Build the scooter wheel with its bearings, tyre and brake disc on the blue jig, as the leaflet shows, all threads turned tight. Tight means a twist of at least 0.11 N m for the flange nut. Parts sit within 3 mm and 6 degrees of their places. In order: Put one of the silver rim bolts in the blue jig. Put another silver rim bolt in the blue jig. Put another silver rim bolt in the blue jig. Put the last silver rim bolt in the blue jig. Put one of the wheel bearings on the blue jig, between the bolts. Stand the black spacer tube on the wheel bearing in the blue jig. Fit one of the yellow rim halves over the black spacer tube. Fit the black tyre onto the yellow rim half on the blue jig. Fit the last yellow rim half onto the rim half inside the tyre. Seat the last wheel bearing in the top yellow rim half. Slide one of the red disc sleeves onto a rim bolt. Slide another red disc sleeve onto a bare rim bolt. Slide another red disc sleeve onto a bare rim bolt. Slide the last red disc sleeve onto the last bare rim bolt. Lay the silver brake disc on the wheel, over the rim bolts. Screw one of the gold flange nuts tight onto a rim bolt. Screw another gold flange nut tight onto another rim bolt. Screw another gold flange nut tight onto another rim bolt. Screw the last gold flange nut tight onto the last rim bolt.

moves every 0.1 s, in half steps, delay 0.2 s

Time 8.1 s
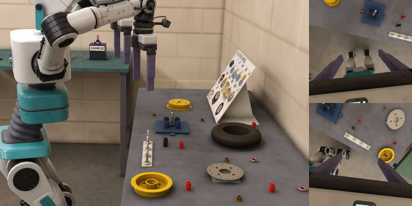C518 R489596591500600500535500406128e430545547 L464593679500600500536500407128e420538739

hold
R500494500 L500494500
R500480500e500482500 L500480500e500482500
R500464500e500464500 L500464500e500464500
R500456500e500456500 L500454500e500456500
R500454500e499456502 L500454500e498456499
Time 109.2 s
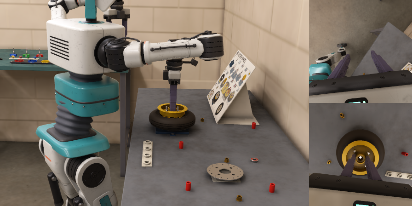C518 R519646668500600500500500400036e545565599 L451592768500600500577500564076e379547770

hold
R500500500500500500500
hold
R500502500500500500510
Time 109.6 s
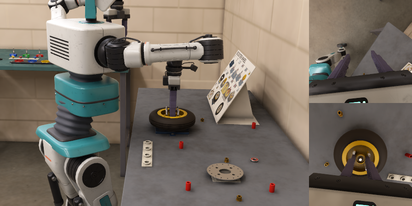C518 R519649668500600500500500400035e545566599 L451592768500600500577500564076e379547770

hold
hold
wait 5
R500464500
R505428496500500500504
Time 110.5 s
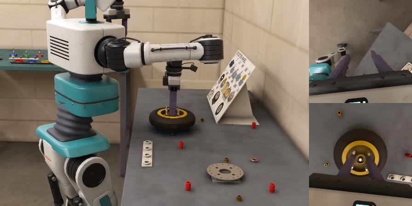C518 R519649668500600500500500400045e545566599 L451592768500600500577500564076e379547770

R523424474e492462457
R544440449
R565470427
R579496412
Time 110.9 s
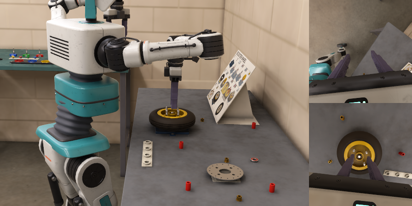C518 R522636664500600500500500400048e544560589 L451592769500600500577500564076e379547770

R585506407
R583506406
R584504408e462518422
R584504408e462514433
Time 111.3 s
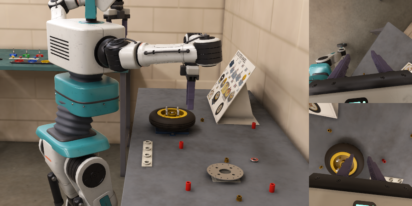C518 R539634645500600501500501400049e537565566 L451592768500600500577500564076e379547770

R584506408e462512443
R585506407
R585504407
R585506407
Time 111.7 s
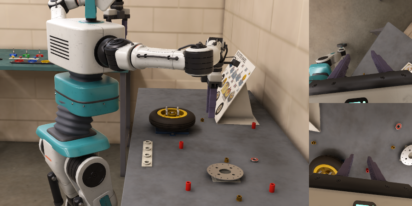C518 R558635624499600501500501400049e528568553 L451592768500600500577500564076e379547770

R584506408
R584508408
R580520414
R570538426
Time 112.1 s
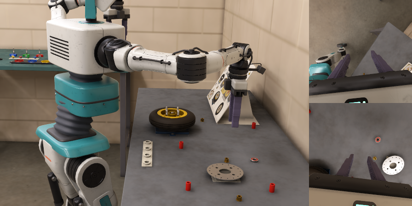C518 R577636603499600501500501400049e525571549 L451592768500600500577500564076e379547770

R547562452
R523582479
R510582495
R504568500e509504508
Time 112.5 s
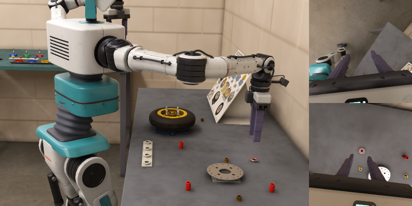C518 R589647589499600500500500400049e526572550 L451592768500600500577500564076e379547770

R501540503e505500503
Re501500498
hold
hold
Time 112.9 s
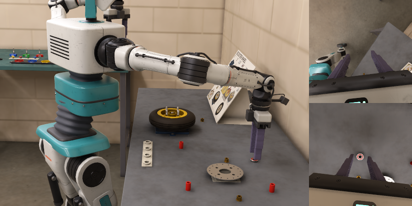C518 R590659589500600500500500400049e527573552 L451592768500600500577500564076e379547770

R500516500
R500530500500502500460
R500522500500500500460
R500506500500500500460
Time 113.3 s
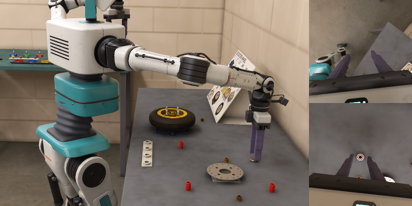C518 R590661589500600500500500400049e528574552 L451592768500600500577500564076e379547770

hold
R500500500500500500467
hold
hold
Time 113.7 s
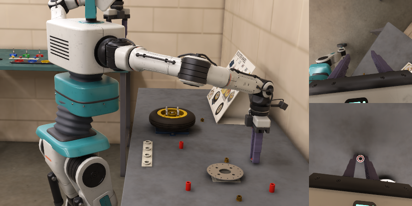C518 R590663589500600500500500400026e528574552 L451592768500600500577500564076e379547770

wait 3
R500466500
R500428500
R499408502
R495404504
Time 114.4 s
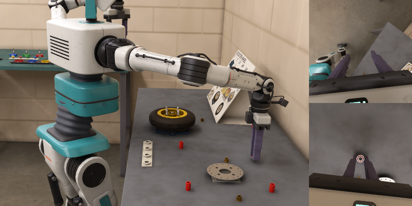C518 R590655589500600500500500400026e527573551 L451592768500600500577500564076e379547770

R484408518
R468418536
R446446560
R429474578
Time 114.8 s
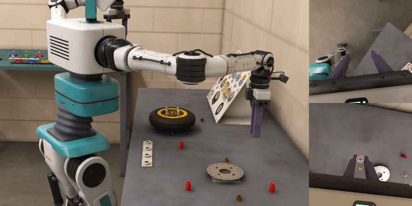C518 R586635593501600500500500400026e525571549 L451592768500600500577500564076e379547770

R421492588e503492507
R419500591e510488514
R419502591e518488521
R417502590e522486528
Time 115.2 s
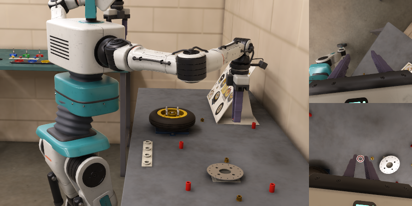C518 R569632612501600499500499400026e526569550 L451592768500600500577500564076e379547770

R417502590
R419502591
R419502591
R419500588
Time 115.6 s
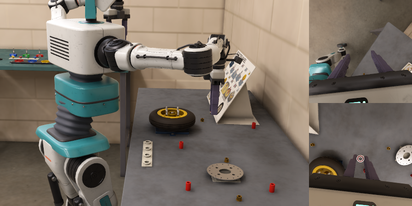C518 R551632631501600499500499400026e532566559 L451592768500600500577500564076e379547770

R420500589
R420502589e534476585
R419502591e529472596
R422502586
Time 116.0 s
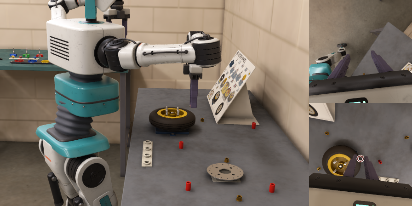C518 R533632651500600499500499400026e541561577 L451591768500600500577500564076e379547770

R435518570
R454538551
R477550528
R495552508
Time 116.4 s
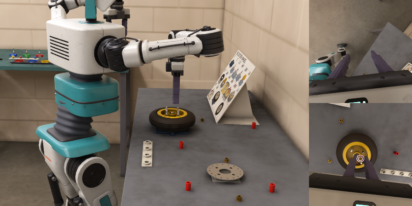C518 R519636666500600499500499400026e544559597 L451592769500600500577500564076e379547770

R500534500
hold
hold
hold
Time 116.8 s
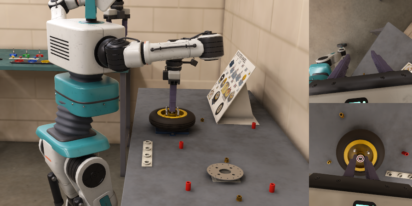C518 R518643668500600500500500400026e545563598 L451592768500600500577500564076e379547770

R503506499
R503512499
R500512500
R500510500
R500508500
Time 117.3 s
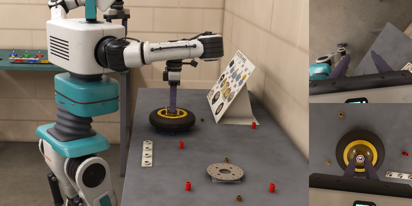C518 R519645667500600500500500400026e545564599 L451592768500600500577500564076e379547770

hold
hold
hold
R500500500500500500510
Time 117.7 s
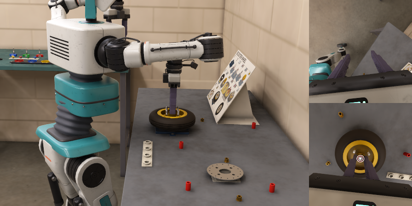C518 R519646668500600500500500400026e545565599 L451592768500600500577500564076e379547770

hold
hold
hold
hold
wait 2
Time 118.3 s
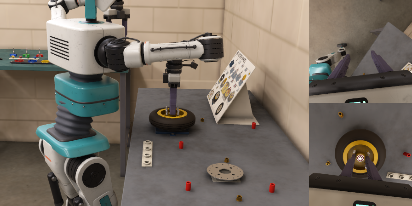C518 R519646668500600500500500400036e545565599 L451592768500600500577500564076e379547770

hold
R501464498
R505432492500500500503
R528436463e490470449
R550460432e484484412
R564482413
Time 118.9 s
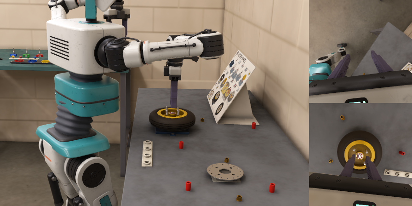C518 R521636664500600500500500400036e544560593 L451592769500600500577500564076e379547770

R572498404
R573504402
R572504401
R573504402
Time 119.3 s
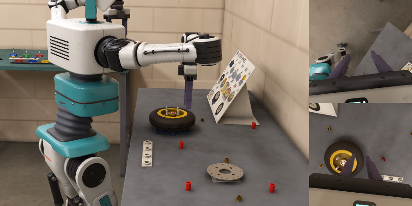C518 R537633644500600501500501400039e537564568 L451592768500600500577500564076e379547770

R576504401
R574504400
R573504402
R573504402
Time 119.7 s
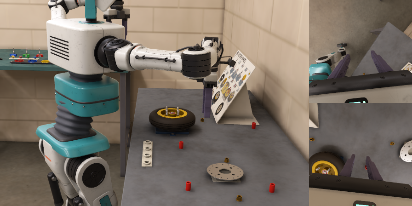C518 R553634622499600501500501400039e526569551 L451592768500600500577500564076e379547770

R573504402
R574504400
R571504398
R562504395
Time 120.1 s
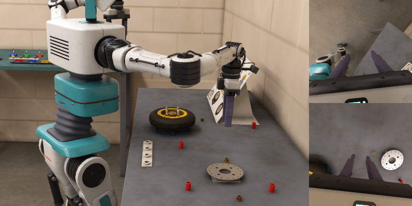C518 R569635599499600501500501400039e519572543 L451592768500600500577500564076e379547770

R553502389
R545502387
R537504384
R532504381
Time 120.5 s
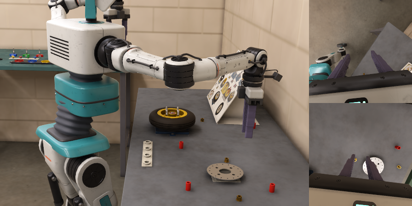C518 R581636575499600501500501400039e515573540 L451592768500600500577500564076e379547770

R530504382e492510495 Le500498500
R530508382
R528516388
R521544414
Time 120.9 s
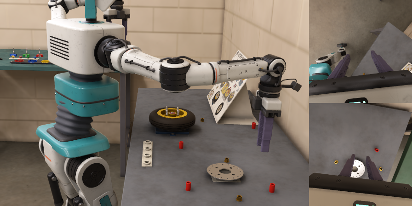C518 R588637549499600501500501400039e513574539 L451592768500600500577500564076e379547770

R515568446
R510574473
R505564492
R504536500
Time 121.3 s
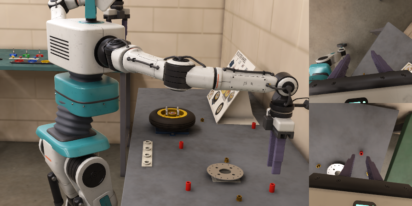C518 R590650535499600501500501400039e517574541 L451592768500600500577500564076e379547770

R502510501
hold
R500500500
R500504500
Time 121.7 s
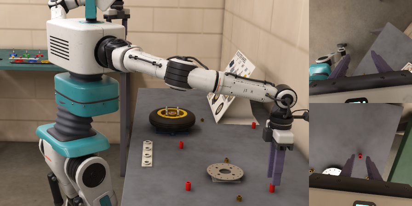C518 R591654535500600500500500400039e517574542 L451592768500600500577500564076e379547770

R499518502
R499532502
R499524502
hold
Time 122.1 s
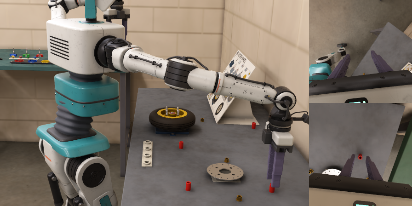C518 R591658535500600500500500400039e518574542 L451592768500600500577500564076e379547770

hold
R500498500501500498460
hold
R500500500500500500500
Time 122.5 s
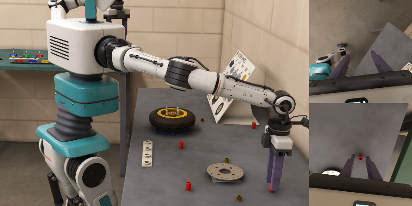C518 R590659535500600500500500400039e518574542 L451592769500600500577500564076e379547770

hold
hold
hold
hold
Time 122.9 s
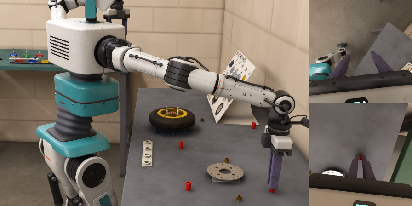C518 R590659535500600500500500400014e517574542 L451592768500600500577500564076e379547770

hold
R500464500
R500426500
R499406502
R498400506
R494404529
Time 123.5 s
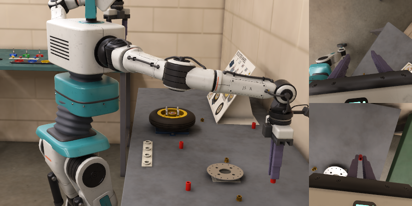C518 R591646535501600500500500400015e515574540 L451592768500600500577500564076e379547770

R485418557
R480448589
R475478612
R472496619
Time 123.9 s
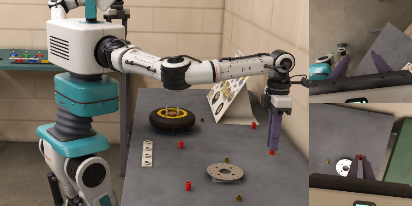C518 R588628547501600500500500400014e514573539 L451592768500600500577500564076e379547770

R470500623
R467500623
R464500621
R453500619
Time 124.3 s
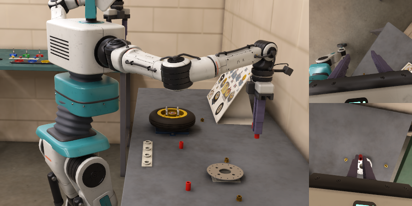C518 R581628574501600499500499400014e515573540 L451592768500600500577500564076e379547770

R444502616
R436502609
R430500605
R423500603e526484526 Le500502500
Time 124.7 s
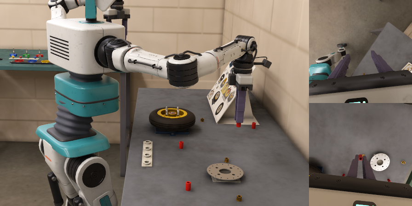C518 R570628599501600499500499400014e520572544 L451592768500600500577500564076e379547770

R422500602
R422500602
R421502599
R423500600
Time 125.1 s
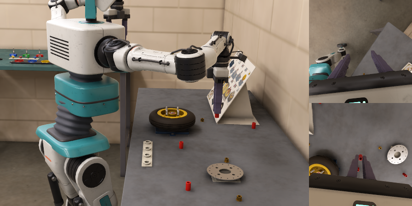C518 R553628621501600499500499400014e527568551 L451592768500600500577500564076e379547770

R423500600e548472578
R422502602e546466585
R422502602
R423500600
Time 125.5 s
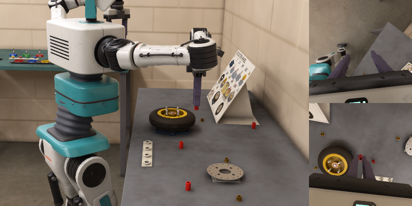C518 R536628643501600500500500400014e537561568 L451592768500600500577500564076e379547770

R423500600
R425504597e517476619
R432510589e507482613
R453528563e503500578
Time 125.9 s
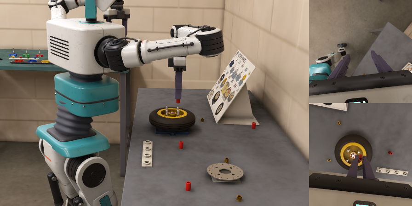C518 R519628665501600499500499400014e543556594 L451592768500600500577500564076e379547770

R475542532
R491530511
R498510503
hold
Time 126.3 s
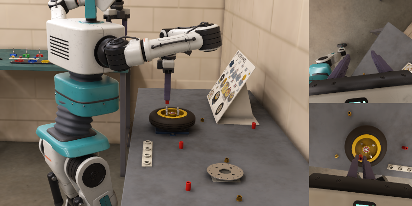C518 R512634674500600500500500400014e544557606 L451592768500600500577500564076e379547770

hold
R500508500
R500516500
R500518500
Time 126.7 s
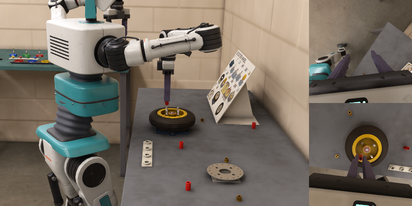C518 R512635674500600500500500400014e544558606 L451592768500600500577500564076e379547770

R499520502
R499532502
R500540500
R501534498
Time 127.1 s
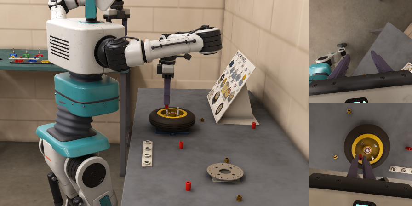C518 R512641674500600500500500400014e545560607 L451592768500600500577500564076e379547770

R500524500
R500512500
hold
hold
